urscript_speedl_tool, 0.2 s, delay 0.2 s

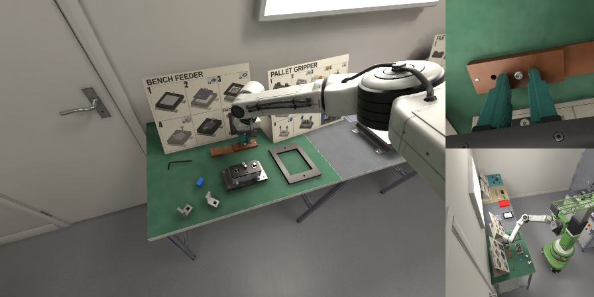R 93 540 489, 0 100 0, -95 0 -30, 23. Base. Head -22 50. Camera 569, 0 77 64, 100 0 0

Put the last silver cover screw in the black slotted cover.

speedl(in_tool([0.000, 0.000, 0.000, 0.00, 0.00, 0.00]), a=5)
rq_move(255)
set_base([0.000, 0.000, 0.00])
set_head([0.00, 0.00])
